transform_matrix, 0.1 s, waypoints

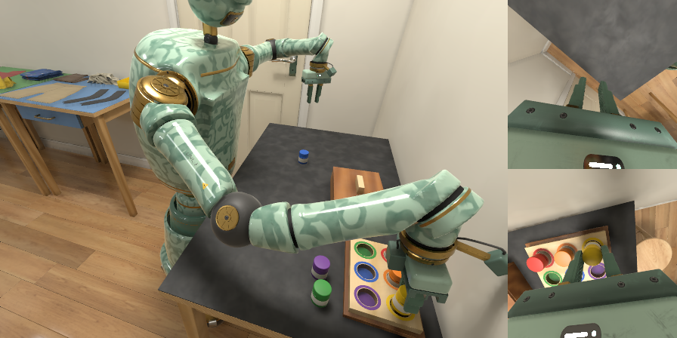R 653 -363 869, 16 -1 -99, 2 -100 1, 33. L 375 395 949, -1 0 -100, -86 -51 1, 24. Base. Camera 464 -676 1298, -26 79 -56, 95 32 1
right matrix: 0.987 0.017 0.158 0.653 0.018 -1.000 -0.005 -0.363 0.158 0.008 -0.987 0.869; gripper: 0.033
left matrix: 0.509 -0.861 -0.008 0.375 -0.861 -0.509 0.003 0.395 -0.007 0.005 -1.000 0.949; gripper: 0.024
base: 0.000 0.000 0.000

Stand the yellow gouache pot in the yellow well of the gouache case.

right matrix: 0.987 0.024 0.162 0.653 0.025 -1.000 -0.002 -0.363 0.162 0.006 -0.987 0.863; gripper: 0.028
left matrix: 0.497 -0.868 -0.007 0.375 -0.868 -0.497 0.005 0.395 -0.008 0.004 -1.000 0.949
